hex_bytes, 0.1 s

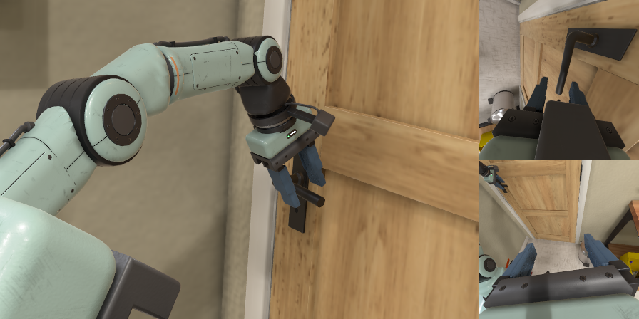R -14 128 226, 54 54 64, 77 -2 -64, 94. L 113 275 1049, 40 86 32, 71 -51 49, 45. Camera 1309, 1 22 98, 100 -6 0

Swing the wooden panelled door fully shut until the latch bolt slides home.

8008008008008008000008027A57138137F47F618C
